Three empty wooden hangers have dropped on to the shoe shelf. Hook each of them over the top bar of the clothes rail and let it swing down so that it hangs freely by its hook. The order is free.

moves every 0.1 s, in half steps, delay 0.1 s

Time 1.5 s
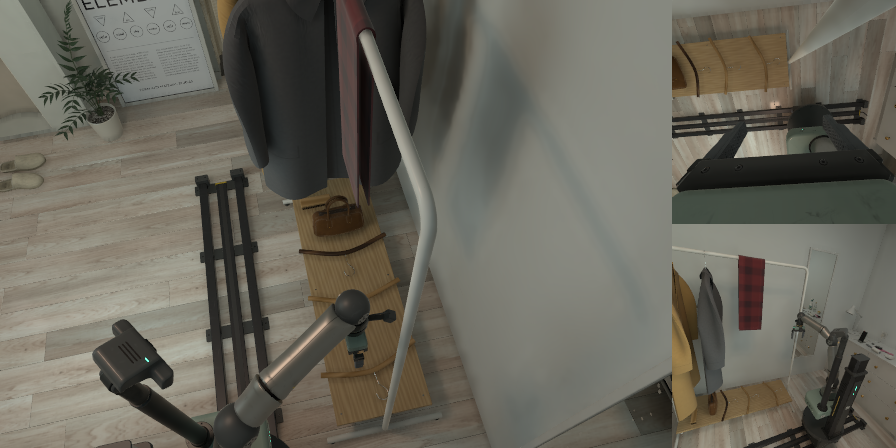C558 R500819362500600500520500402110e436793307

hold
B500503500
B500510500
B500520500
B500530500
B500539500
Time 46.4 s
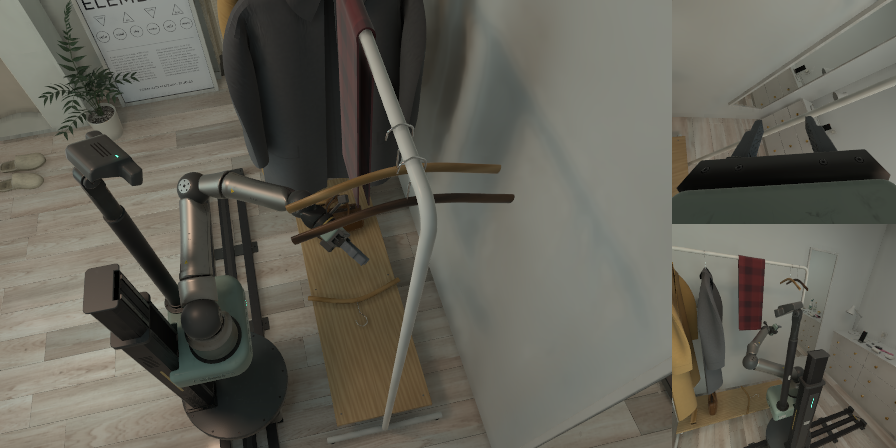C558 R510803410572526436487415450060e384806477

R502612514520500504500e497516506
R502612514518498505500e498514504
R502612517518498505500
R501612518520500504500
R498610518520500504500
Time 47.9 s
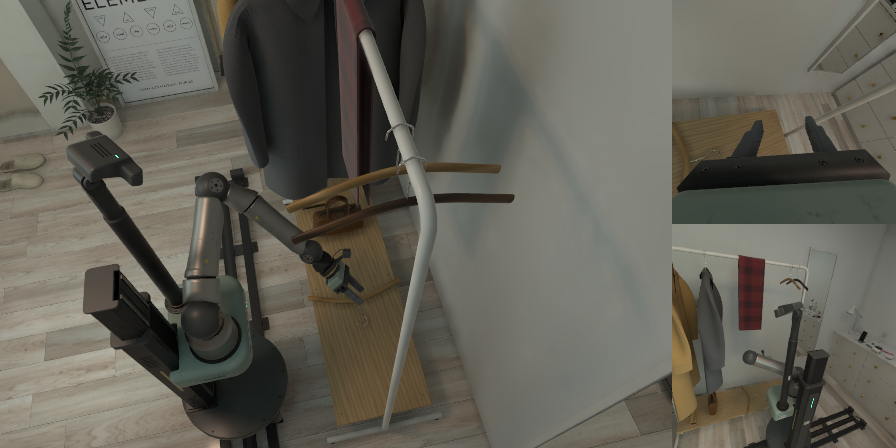C558 R508896428569561461494451413060e398807478

R486606535518500505500e587482479
R484604536518498505500e586498481
R483604540518498505500e578514485
R480602543518500505500e570528490
R478602544518498505500e563542494
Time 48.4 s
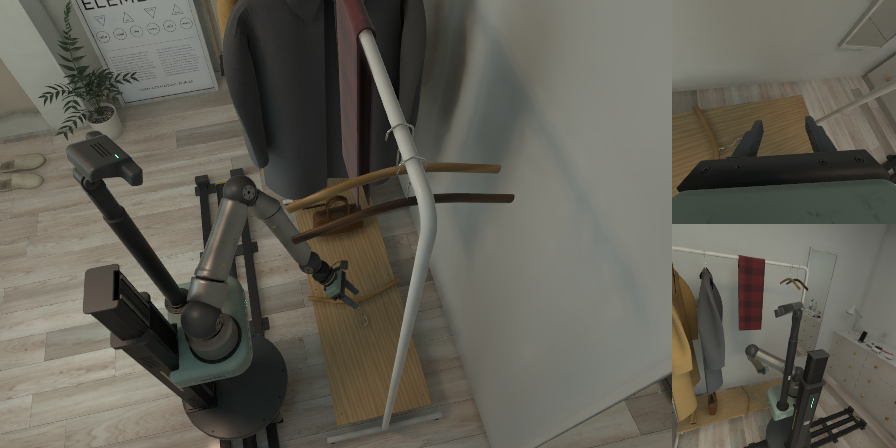C558 R503925438566569472496466406060e418807474

R477600546517498503500e552550498
R476598547517500503500e540556502
R471594551517500503500e527560505
R468592554517498503500e521562505
R465590557517498503500e508564509
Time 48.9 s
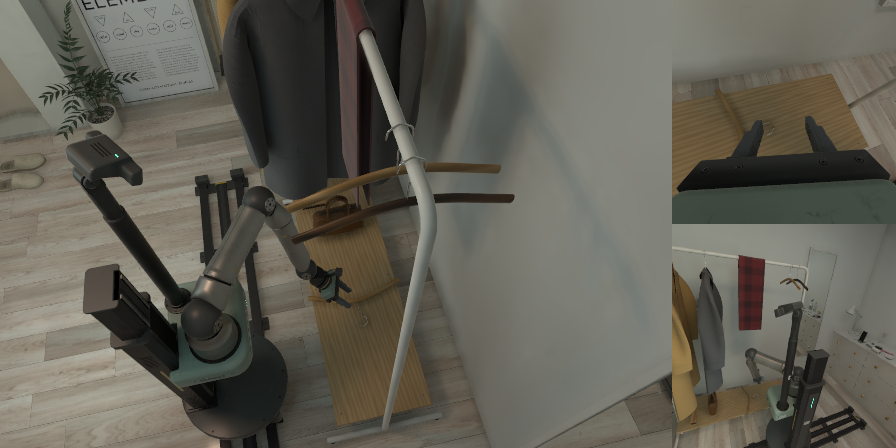C558 R496952452564575484497481402060e430822475

R462586559514498503500e502564509
R459582565514498503500e493562510
R459578565514500503500e481564512
R455570566513500502500
R456560565510500502500
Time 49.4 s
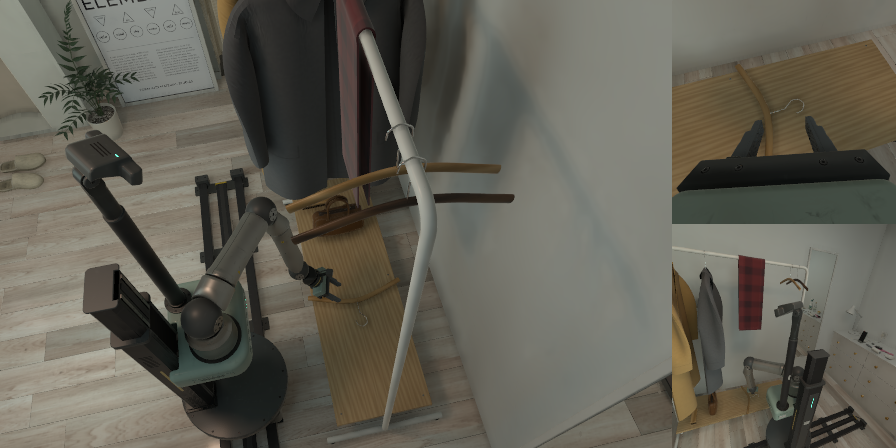C558 R486975469562578495498495400060e428840478

R466546548508498503500
R478528532
R492512515503500500500
hold
hold
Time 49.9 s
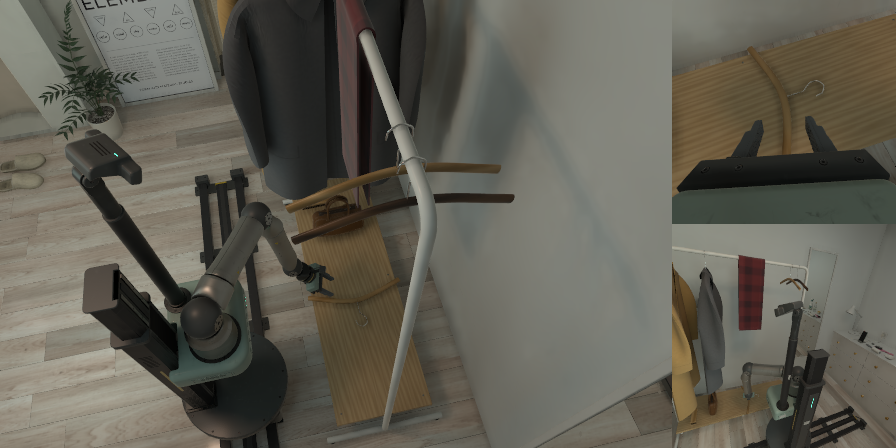C558 R479984478562579499498500400060e423850480

hold
R506512500500500500497
R516530499500500500496
R527554497
R537572496500500500496
R544584495
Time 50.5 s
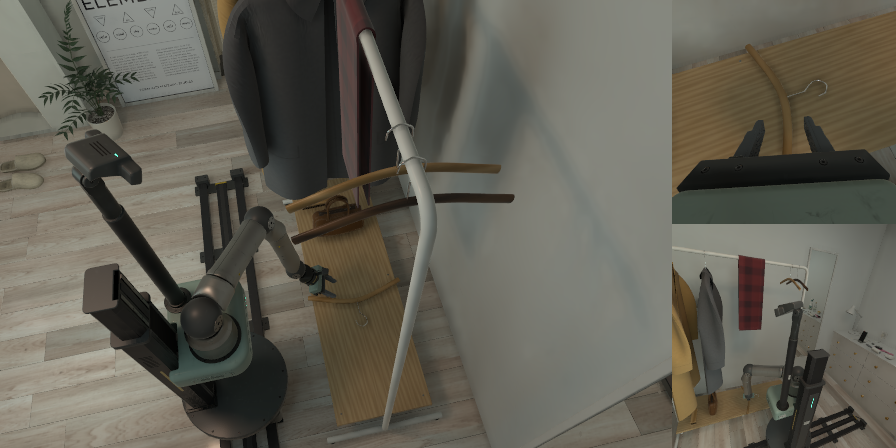C558 R481989478562579499498500400056e425856478

R543584496500500500495
R531574498
R521562499
R510548499
R503536500
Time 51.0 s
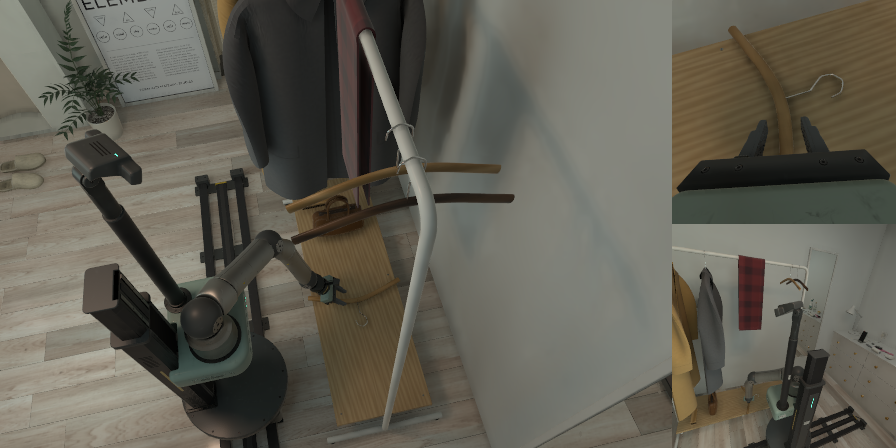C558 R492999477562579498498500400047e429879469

R501524501
R500516500500500500497
R499506501
hold
R500500500501500501460
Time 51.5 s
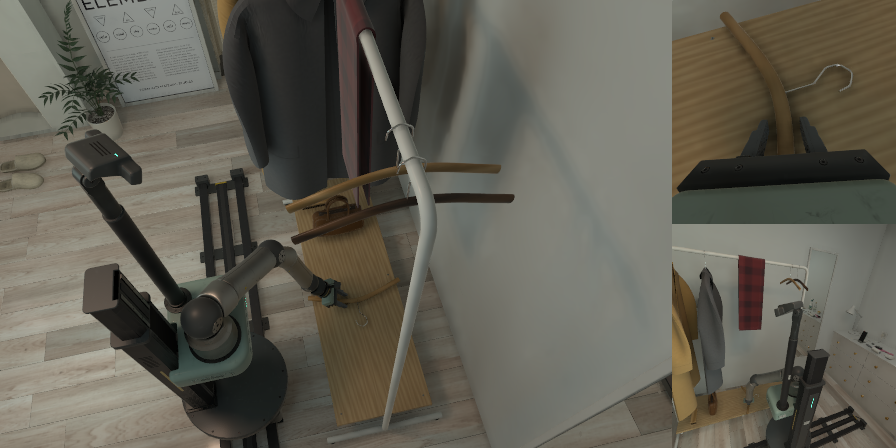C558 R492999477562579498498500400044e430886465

R500500500501500501460
R500500500500500500485
hold
hold
hold
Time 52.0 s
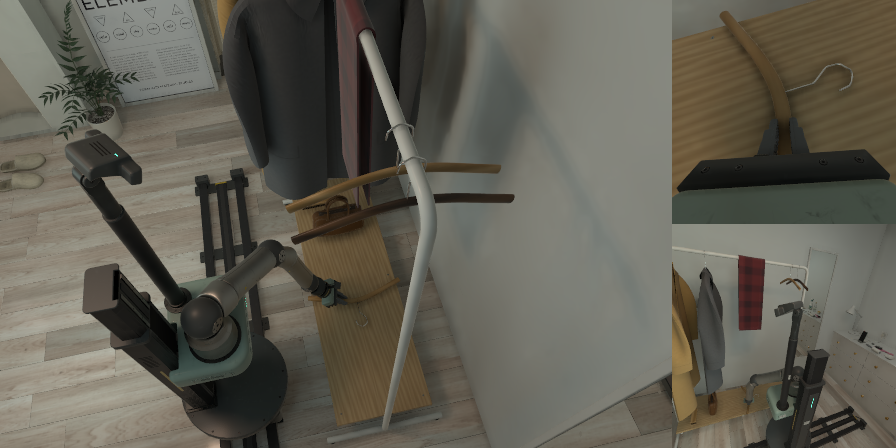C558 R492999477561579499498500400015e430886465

R500492497
R502480493
R505460485499500499500
R507444472
R512434454493500498500
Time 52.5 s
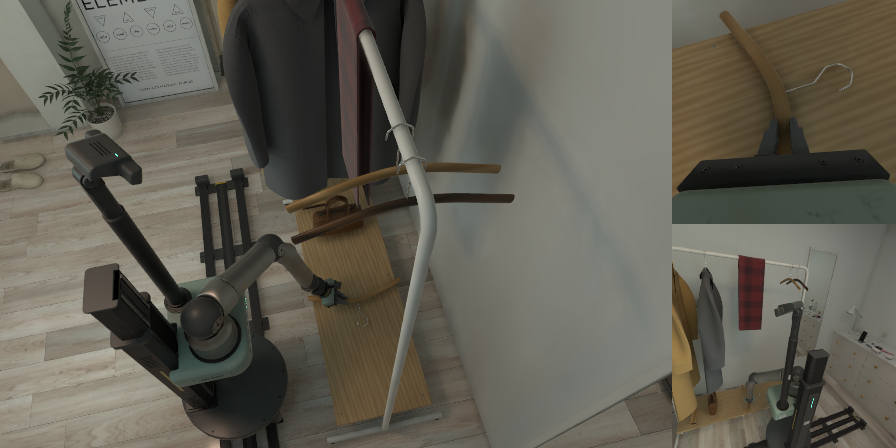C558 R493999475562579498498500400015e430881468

R518428437489500497500
R523422430486500497500
R521418429486500497500
R520414430485502495500
R518412434483502497500
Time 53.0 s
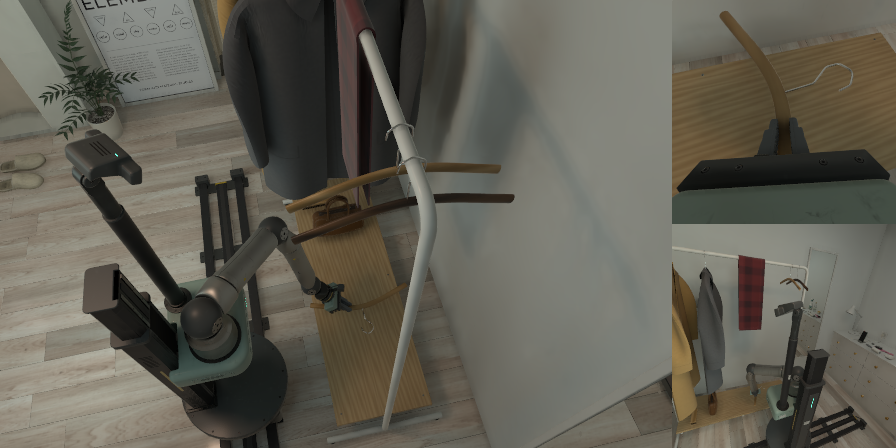C558 R498991457563577490498489401015e435861473

R518408443482500495500
R519404444482500495500e480438516
R516402447482500495500e472438517
R515400451480502496500e471438513
R514398457479502495500e461442514
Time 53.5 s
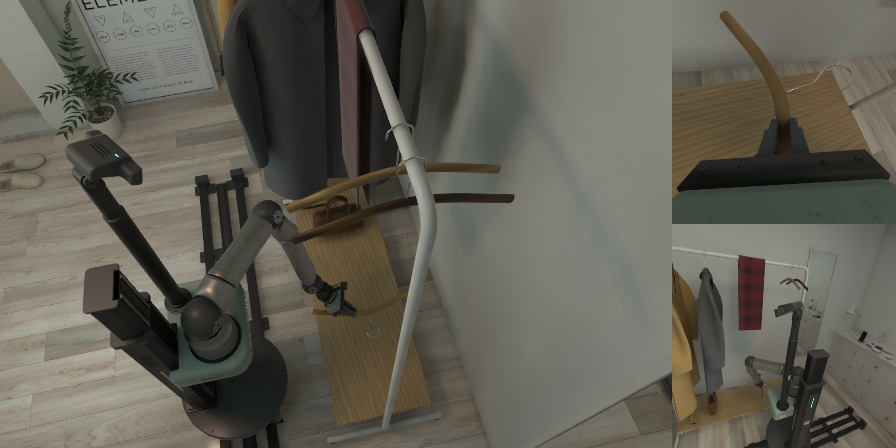C558 R502964441566572478498472404015e433842476

R513396458480500494500e456446514
R513394461480500494500
R513396464479500495500
R511394468479500495500
R511392468480500494500
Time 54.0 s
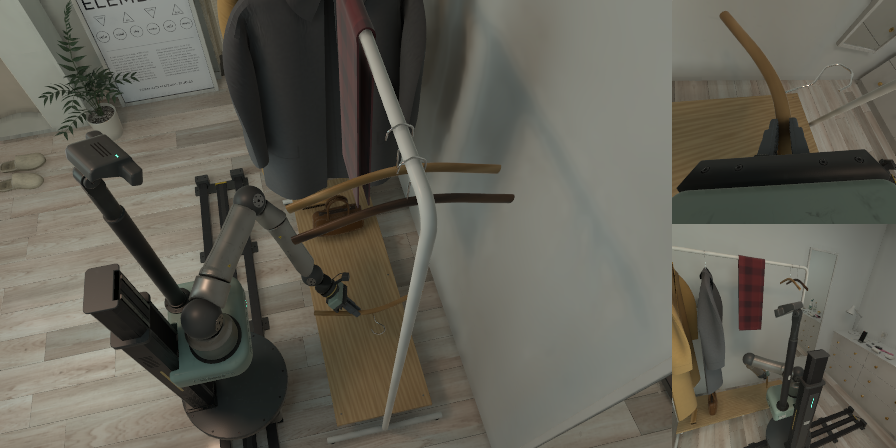C558 R506935430568564464496454411015e421826479

R510392469480500494500
R510392472479500495500
R509390475480500494500
R508390476480500494500
R508390476479500495500
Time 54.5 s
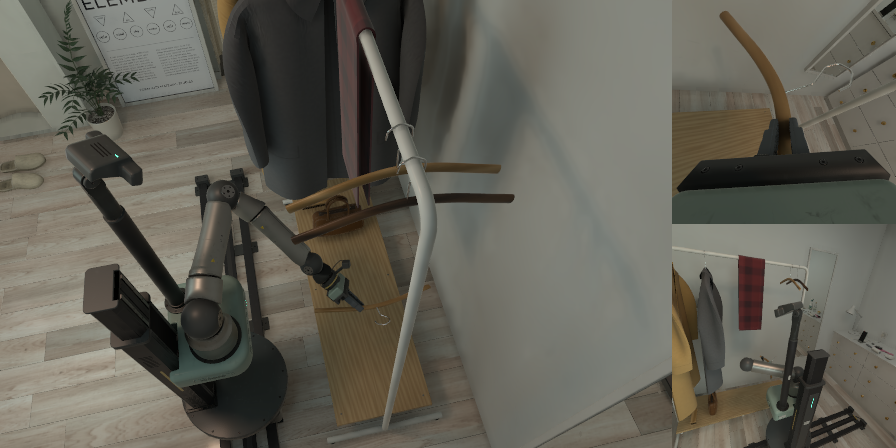C558 R508905422571553454494439421015e401823483

R508390479479500495500
R508390479478500493500
R506390480479502492500
R506388483480500494500
R508388485479500495500
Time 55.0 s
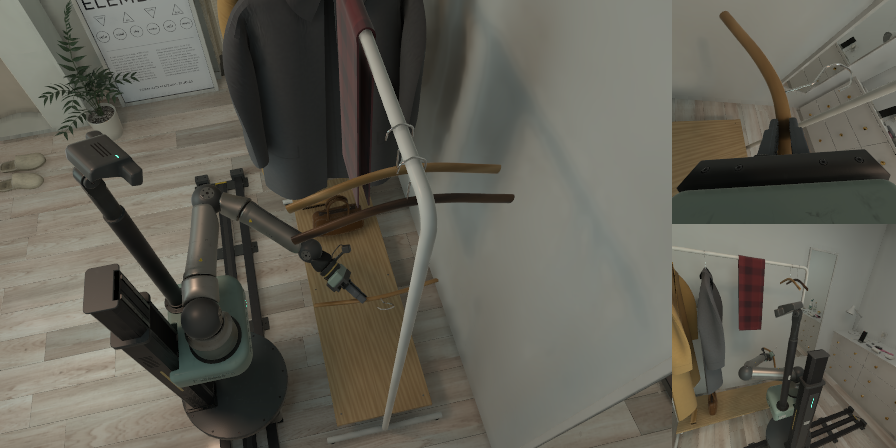C558 R510878417573542445491426433015e387830484

R508388485479500495500e490516501
R506388486478500493500e493512501
R505388487479500492500e501504499
R506388489480500494500e503498500
R506388489479500495500
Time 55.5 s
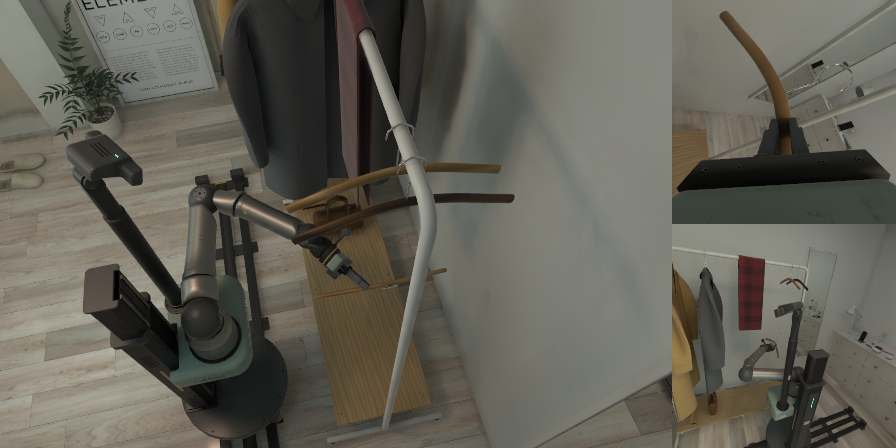C558 R512843413574525438488414450015e384830484

R505388490479500495500
R505388493479500495500
R505386493479500495500
R505386493479500492500
R505386493479500492500
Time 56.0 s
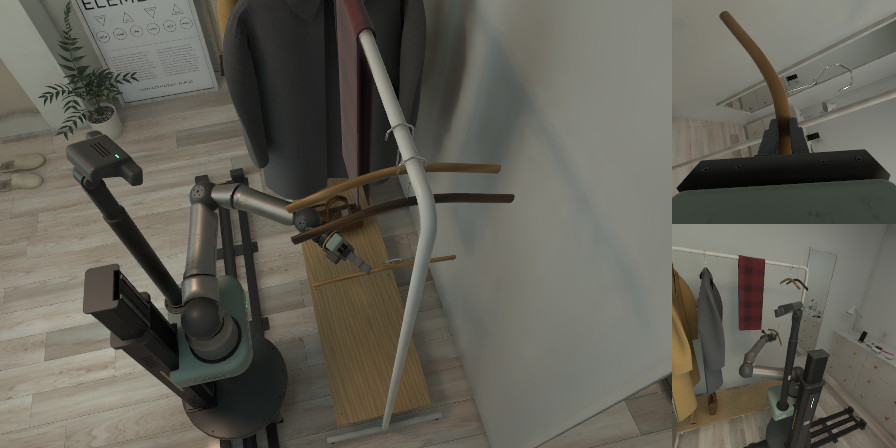C558 R513815411575512435485407466015e387825483

R504388496479500495500e521482497
R503388497479500495500e523478495
R503386497478500493500e520476495
R503386497479500495500e520468492
R503386497479500495500e519466491
